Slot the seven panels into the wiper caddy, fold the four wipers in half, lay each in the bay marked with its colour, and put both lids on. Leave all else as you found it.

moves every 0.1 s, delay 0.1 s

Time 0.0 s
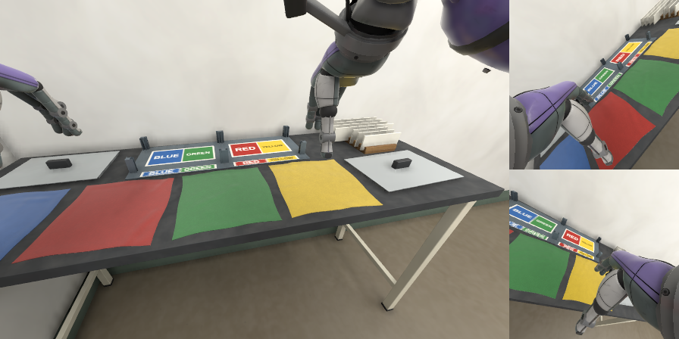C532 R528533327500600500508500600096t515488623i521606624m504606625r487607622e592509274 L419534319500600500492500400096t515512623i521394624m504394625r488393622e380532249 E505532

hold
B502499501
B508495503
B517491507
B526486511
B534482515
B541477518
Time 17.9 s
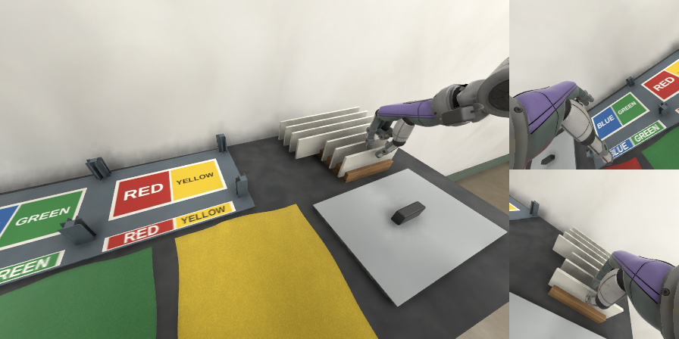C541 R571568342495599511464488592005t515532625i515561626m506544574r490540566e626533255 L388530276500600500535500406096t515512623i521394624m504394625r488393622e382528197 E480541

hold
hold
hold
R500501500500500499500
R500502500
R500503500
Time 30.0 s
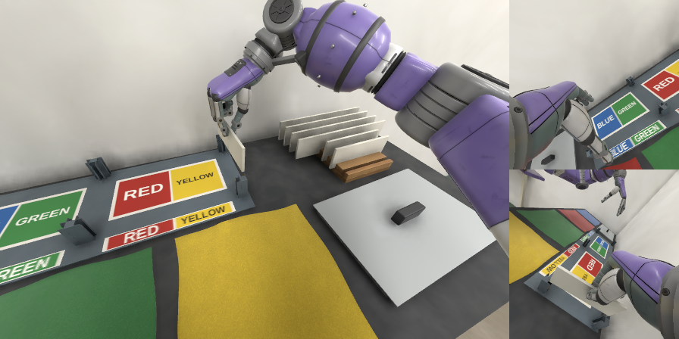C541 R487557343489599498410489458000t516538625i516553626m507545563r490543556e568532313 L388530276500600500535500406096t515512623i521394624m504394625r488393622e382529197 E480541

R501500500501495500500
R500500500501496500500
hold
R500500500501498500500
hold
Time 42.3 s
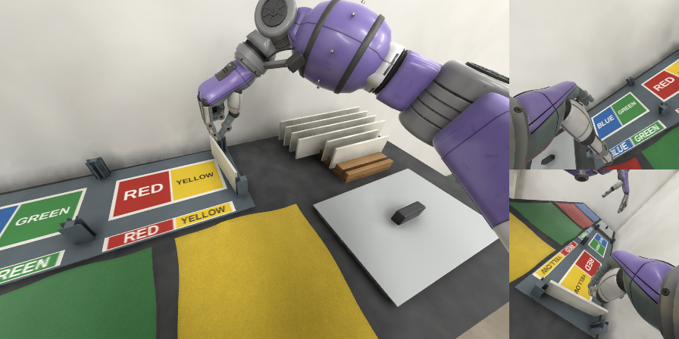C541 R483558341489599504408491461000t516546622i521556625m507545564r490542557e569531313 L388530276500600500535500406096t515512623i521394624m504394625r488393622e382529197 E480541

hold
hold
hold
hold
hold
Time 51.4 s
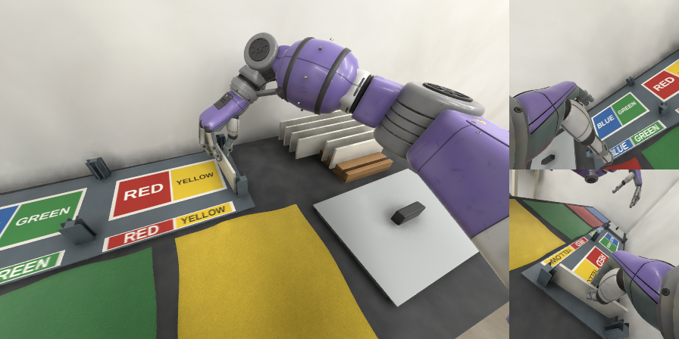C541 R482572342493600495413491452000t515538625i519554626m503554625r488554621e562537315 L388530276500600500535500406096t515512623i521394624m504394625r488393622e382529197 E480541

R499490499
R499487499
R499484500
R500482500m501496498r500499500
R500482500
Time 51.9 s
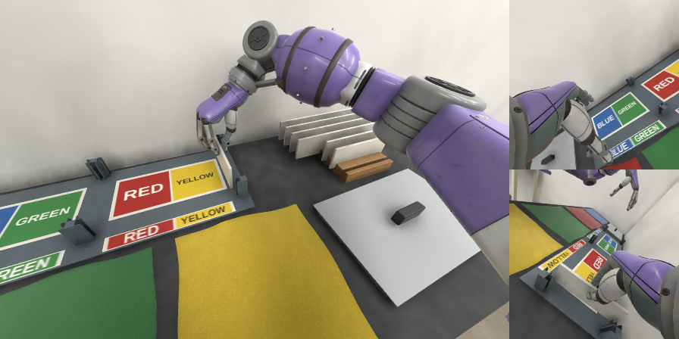C541 R481568342492600496413491452000t515539625i519554626m503554625r488553621e561535315 L388530276500600500535500406096t515512623i521394624m504394625r488393622e382529197 E480541

R500482500
R500483500
R503487501501502500500
R506492501501503500500
R509497502502504500500
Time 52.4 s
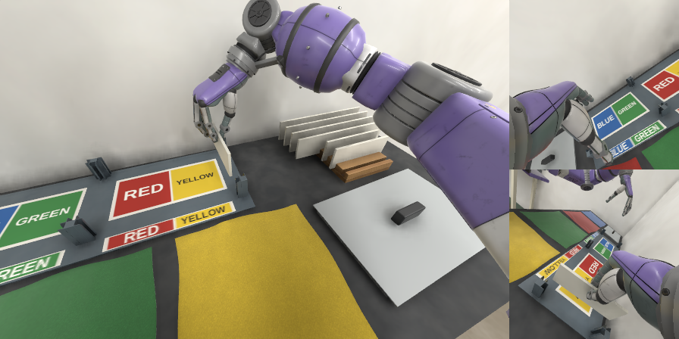C541 R481559342492600496412491453000t515539625i519554626m504554625r488553621e560531315 L388530276500600500535500406096t515512623i521394624m504394625r488393622e382529197 E480541

R510500502502505500500
R509501502502505500500
R508501502502504500500t502523490i500482492m500497498r500498499e513497497
R505500501502503500500
R504500501
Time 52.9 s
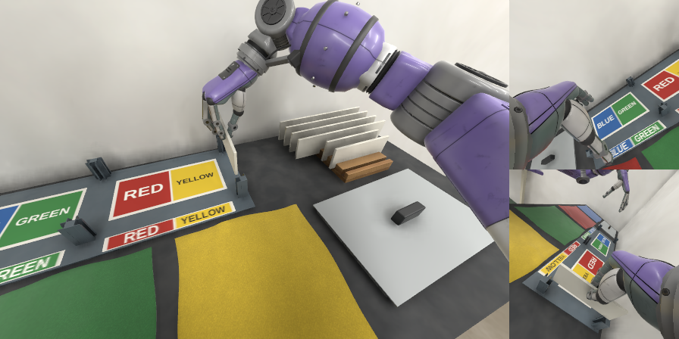C541 R485558343492600500409493459000t515539625i519554626m504554625r488553621e567531314 L388530276500600500535500406096t515512623i521394624m504394625r488393622e382529197 E480541

hold
hold
hold
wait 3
R501500499500499500500
R501500499500498500500
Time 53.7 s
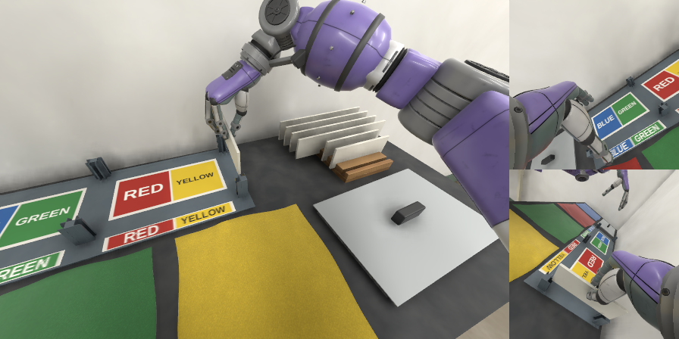C541 R487558343492600501408493461001t515538625i520554626m504554625r487553621e568530313 L388530276500600500535500406096t515512623i521394624m504394625r488393622e382529197 E480541

R501500499500498500500
R500500499500498500500
R500501500
R500503500500499500500
R501505499
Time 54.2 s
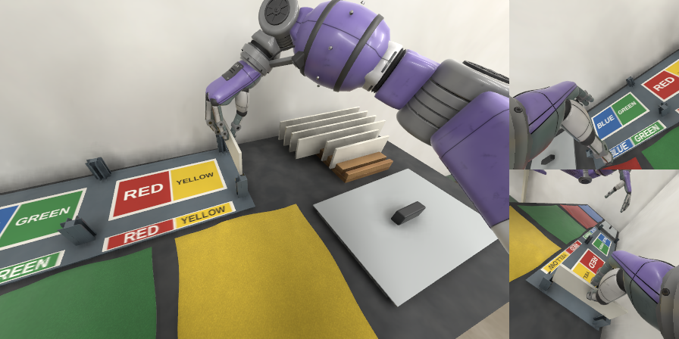C541 R487558343492600501409493458001t515538625i520554626m504554625r487553621e568530313 L388530276500600500535500406096t515512623i521394624m504394625r488393622e382529197 E480541

R501505499t502523491m500498499
R501503499
R500501499
R500500499
hold
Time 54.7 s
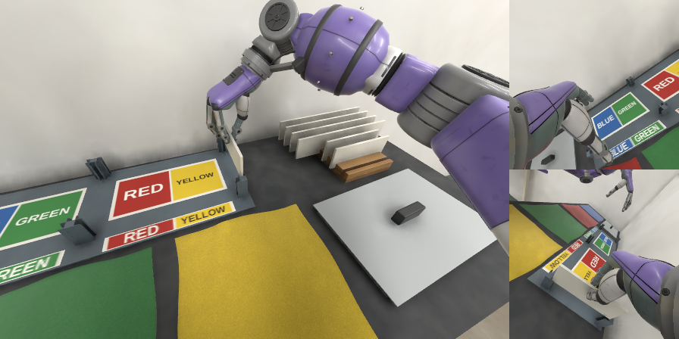C541 R487560342492600501410493458001t515538625i520554626m504554625r487553621e568532313 L388530276500600500535500406096t515512623i521394624m504394625r488393622e382529197 E480541

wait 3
R500500500
R500501500499500499500
R499501500498500499500
R499501501
R500502501498500499500
R500502501498500499500
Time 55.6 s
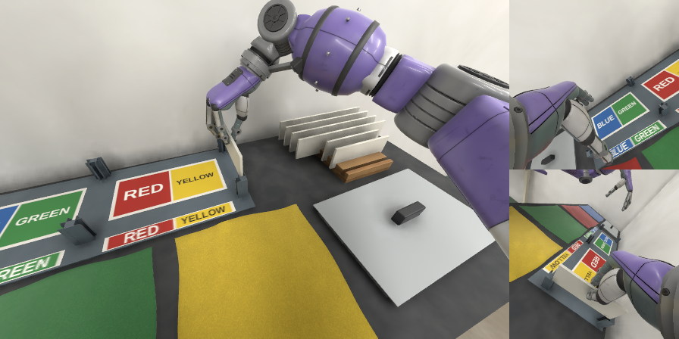C541 R487561342493600499410493458001t515538625i520554626m504554625r487553621e567532313 L388530276500600500535500406096t515512623i521394624m504394625r488393622e382529197 E480541

R499502501498500499500
R499502501498500499500
R500504501
R500505501499500500500i499482492m500498500
R500505501
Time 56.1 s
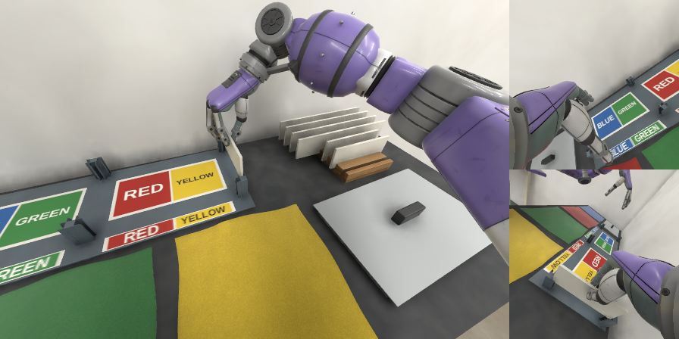C541 R487562343495600496409493458001t515538625i520554626m504554625r487553621e566532314 L388530276500600500535500406096t515512623i521394624m504394625r488393622e382529197 E480541

R500505500
R500507498i492486494m501495497
R501507498
R501507498
R500506499i494484492m500497498
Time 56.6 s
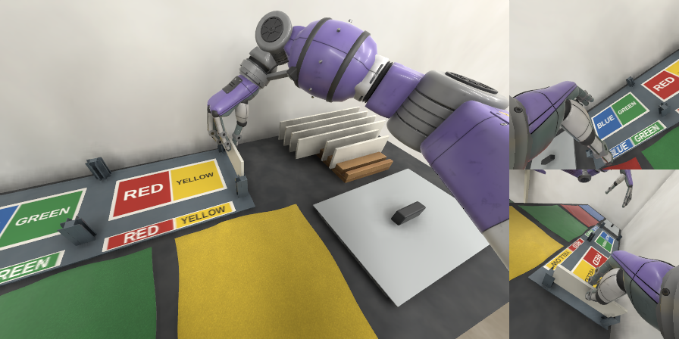C541 R487565343495600495409493459001t517537625i525553626m504553625r487552621e566534314 L388530276500600500535500406096t515512623i521394624m504394625r488393622e382529197 E480541

R500507499
R500506500
R500506500t504524491i500482492r501498499
R500506500
R500506500
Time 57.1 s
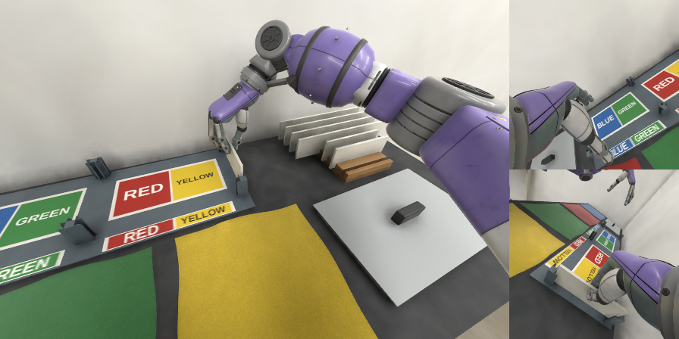C541 R487568343495600495409493458001t514537625i519553626m504553624r487553621e566535314 L388530276500600500535500406096t515512623i521394624m504394625r488393622e382529197 E480541

R500505500
R499505500
R500506500
R500506500
R500504500
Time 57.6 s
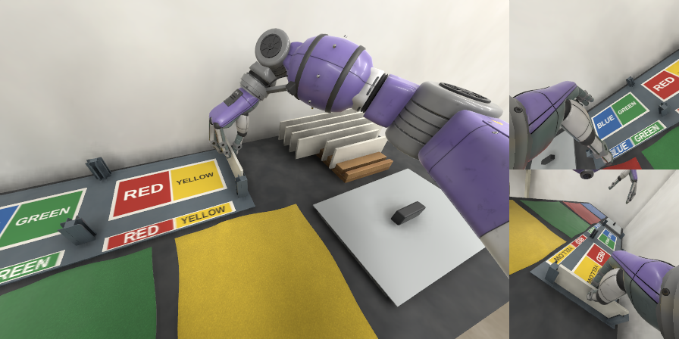C541 R487571343495600495409493458001t514538625i519553626m504553624r488553621e566537314 L388530276500600500535500406096t515512623i521394624m504394625r488393622e382529197 E480541

R500503500
R500502500
hold
Rt506524491m500497499
hold
hold
R500500500
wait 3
Rt503515495i501489496m500498499r500499500
Rt501503500i500498500m500499500r500499500
Rt500499500i499501500m500501500r500501500
Rt500499500m500502500r500502500
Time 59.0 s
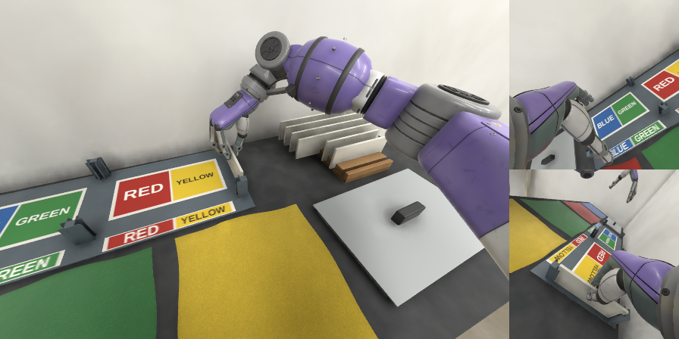C541 R487572343495600495409493458002t514537625i520554626m504554625r488553621e566538314 L388530276500600500535500406096t515512623i521394624m504394625r488393622e382529197 E480541

Rt500499500i499503500m500503500r500503500
Rt500498500i500502500m500503500r500503500
Rt501495499i501507499m500506500r500506500
Rt501497499i502505499m500504500
hold
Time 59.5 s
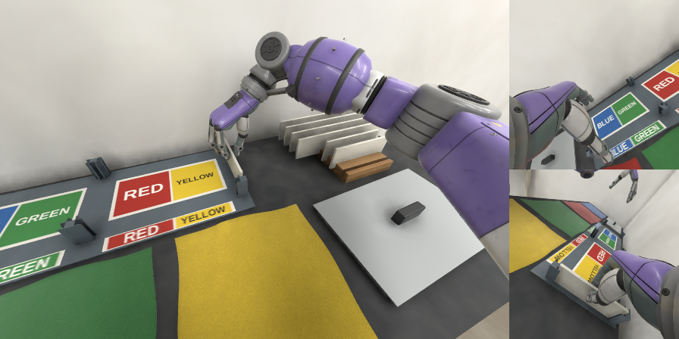C541 R487572343495600495409493458009t514534625i518558626m504558625r488557621e566538314 L388530276500600500535500406096t515512623i521394624m504394625r488393622e382529197 E480541

hold
Rt500501500i501500500
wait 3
R500499500
R500495500
R500489500
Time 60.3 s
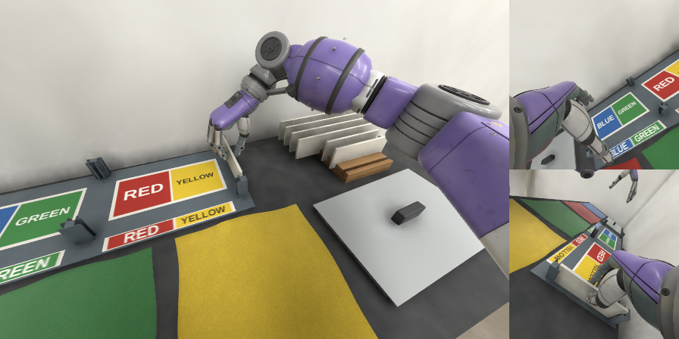C541 R487572343495600495409493458013t515533625i521561625m504561625r488561621e566538314 L388530276500600500535500406096t515512623i521394624m504394625r488393622e382529197 E480541

R499483500
R500481500
R500482500
R500487500
hold
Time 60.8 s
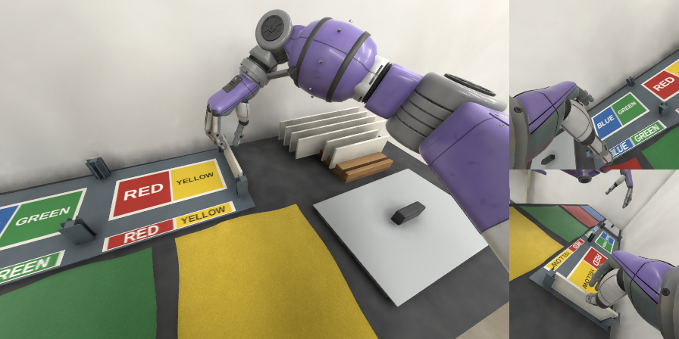C541 R487564343495600495409493458013t515533625i521561625m504561625r488561621e565534314 L388530276500600500535500406096t515512623i521394624m504394625r488393622e382529197 E480541

R500498500
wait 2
R502499501500502500500
R504498503500504500500
R508497504500506500500
R510497505500508501500
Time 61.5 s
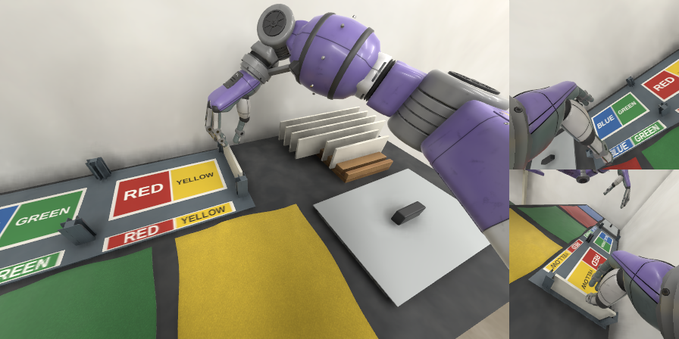C541 R488562343494600495408493461013t515533625i521561625m504561625r488561621e566533314 L388530276500600500535500406096t515512623i521394624m504394625r488393622e382529197 E480541

R514496507500511501500
R516495509500514501500
R518494509501515501500e523494493
R518494509501516501500
R519494509500516501500
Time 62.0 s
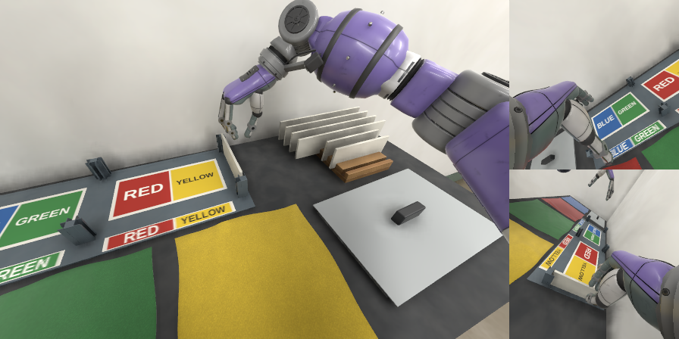C541 R495560347492600497402492480013t515533625i521561625m504561625r488561621e575533311 L388530276500600500535500406096t515512623i521394624m504394625r488393622e382529197 E480541

R519495510500516501500
R518494510500516501500
R518494509501515500500
R518493509501515500500
R518493510500515501500
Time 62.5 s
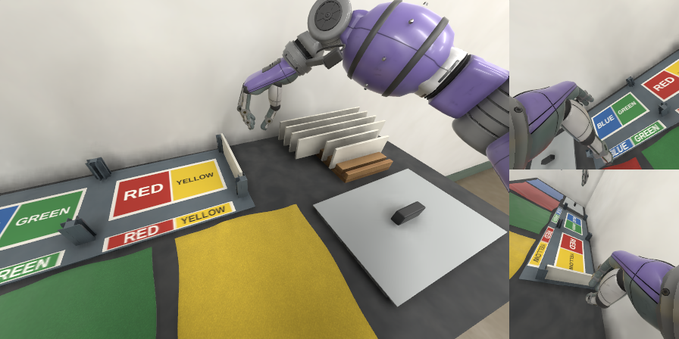C541 R504557352491600500401491508013t515533625i521561625m504561625r488561621e586531307 L388530276500600500535500406096t515512623i521394624m504394625r488393622e382529197 E480541

R518494509500516501500
R518495509501516501500
R519495510501516501500
R519496511500515501500e515495489
R520497511500515501500
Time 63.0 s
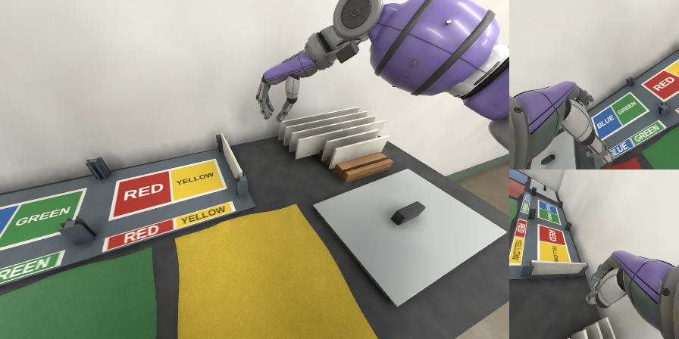C541 R514554357489599504407489535013t515533625i521561625m504561625r488561621e594530302 L388530276500600500535500406096t515512623i521394624m504394625r488393622e382529197 E480541

R522498512501516501500
R523499513501516501500
R524501514501516500500
R524503515501515500500
R524504515501515501500
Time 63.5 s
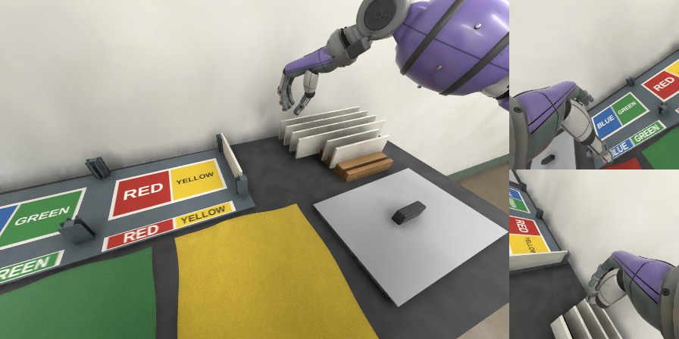C541 R525553364489599508421487560013t515533625i521561625m504561625r488561621e600529297 L388529276500600500535500406096t515512623i521394624m504394625r488393622e382529197 E480541

R526504516501516501500
R526504515501516500500
R526504515501516500500
R525504515501515501500
R525504516501515501500
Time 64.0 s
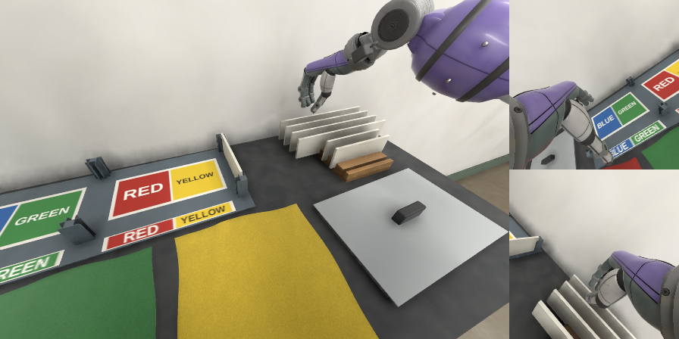C541 R538555372491599512441485579013t515533625i521561625m504561625r488561621e604530293 L388529276500600500535500406096t515512623i521394624m504394625r488393622e382529197 E480541

R525504517501515501500e503498497
R523506517501514500500e501497499
R519507518501511500500
R513511519501507500500
R508512519
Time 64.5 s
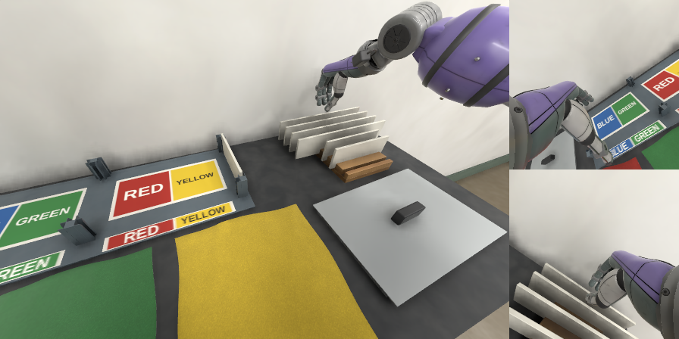C541 R549557380493599515461483590013t515533625i521561625m504561625r488561621e605530292 L388530276500600500535500406096t515512623i521394624m504394625r488393622e382529197 E480541

R504510516
R503506511
R501503505
R500501502
hold
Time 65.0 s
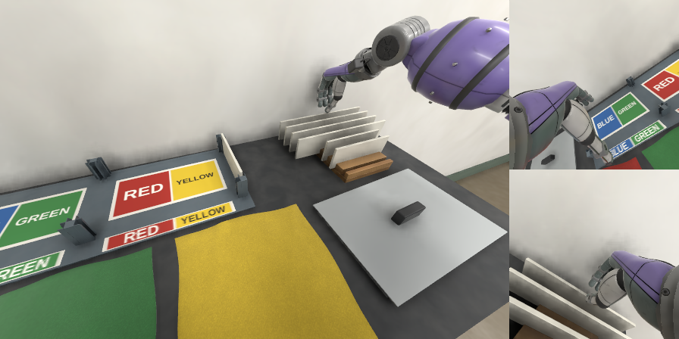C541 R553562388494598516464483592013t515533625i521561625m504561625r488561621e603531295 L388530276500600500535500406096t515512623i521394624m504394625r488393622e382529197 E480541

R500500500
hold
R500501500
R500502501
R499504501
R499505502
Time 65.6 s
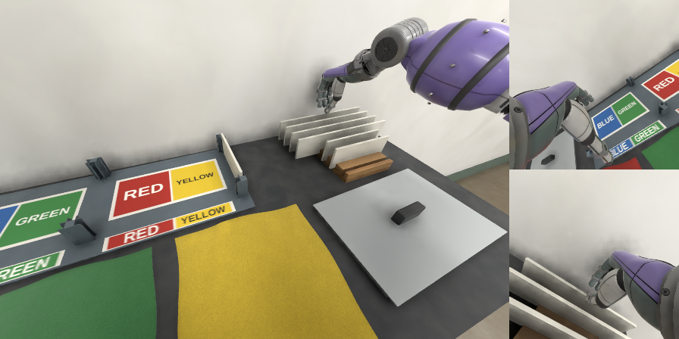C541 R552563388494598516464482592013t515533625i521561625m504561625r488561621e603531295 L388530276500600500535500406096t515512623i521394624m504394625r488393622e382529197 E480541

R499506502
R500506501
R500507501
R500506501
R500506501
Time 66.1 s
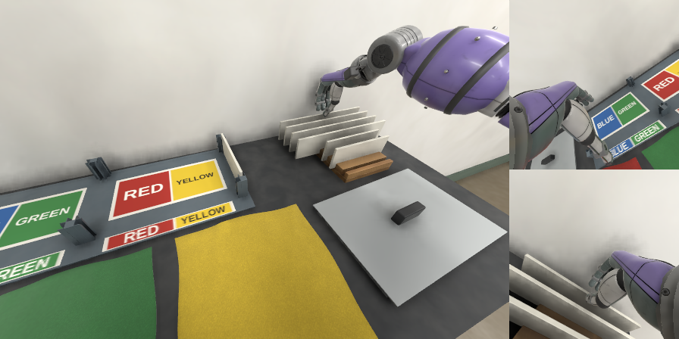C541 R552566389494598516464483592013t515533625i521561625m504561625r488561621e602532296 L388530276500600500535500406096t515512623i521394624m504394625r488393622e382529197 E480541

R500506500
R500506500
R500506500
R500506500
R500505500
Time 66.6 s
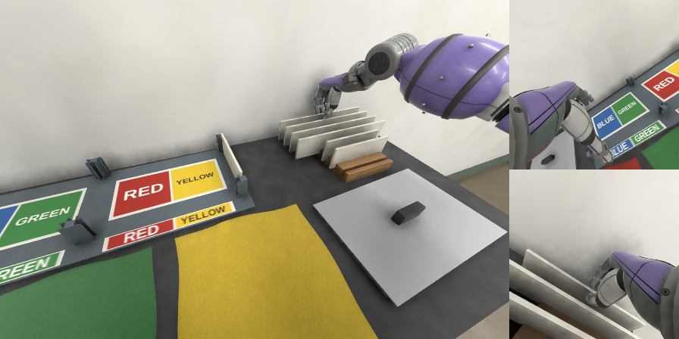C541 R552568389494598516464483592013t515533625i521561625m504561625r488561621e602533295 L388530276500600500535500406096t515512623i521394624m504394625r488393622e382529197 E480541

R500504500
hold
hold
hold
R500500499t500506499i500495500m500495500r500496500
hold
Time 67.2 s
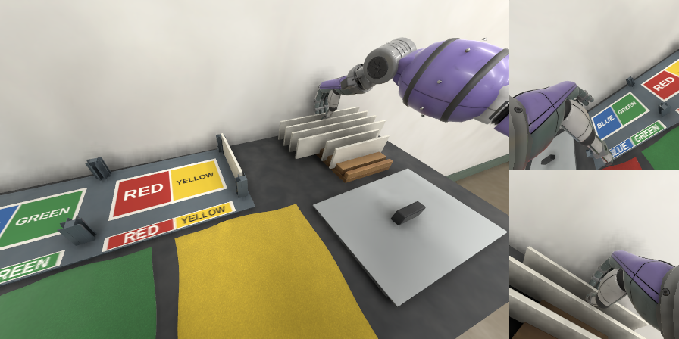C541 R552570389494598516464483592013t515533625i521561625m504561625r488561621e602534295 L388530276500600500535500406096t515512623i521394624m504394625r488393622e382529197 E480541

R500500499t500506500i500495500m500495500r500496500
Rt500502500i500495500m500495500r500496500
Rt500499500i500495500m501500500r500495500
R500500500t500503499m501499499r500494500
Rt501512496i500497498m500498499r500499500
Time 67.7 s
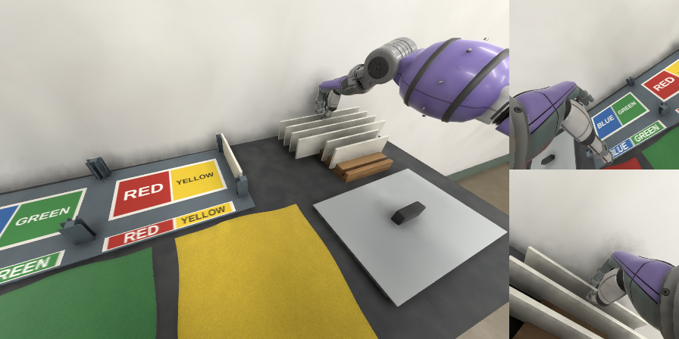C541 R552570389494598516464482592004t515535625i521554626m504555625r488554622e603534295 L388530276500600500535500406096t515512623i521394624m504394625r488393622e382529197 E480541

Rt502521493i500493496m500495498r500498499
Rt503525490i499490495m500494497r500496498
Rt503523491
hold
Rr501495498
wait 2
R500498500
R500495500
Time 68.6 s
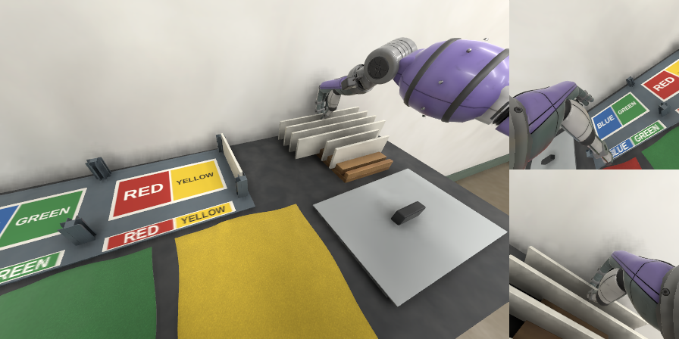C541 R552570389494598516464483592001t515538624i520554625m504554625r487554622e603534295 L388530276500600500535500406096t515512623i521394624m504394625r488393622e382529197 E480541

R500492500500500500500
R500490501
R500489501
R500489500
R500491500
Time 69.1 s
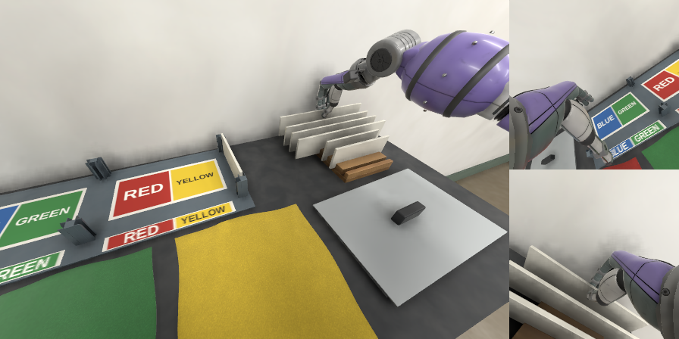C541 R552567389494599516464483592001t515538624i520554625m504554625r487554622e602533295 L388530276500600500535500406096t515512623i521394624m504394625r488393622e382529197 E480541

R500494500t501521491
R500496500
hold
hold
hold
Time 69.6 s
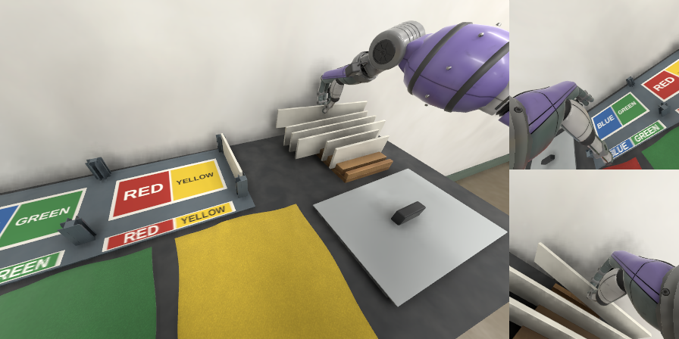C541 R552564389494599516464483592000t516539624i520555625m504553624r487551621e602532296 L388530276500600500535500406096t515512623i521394624m504394625r488393622e382529197 E480541

R500495499
R500490499
R500482499
R500477499t500521492i500487495
R499470498e497489502
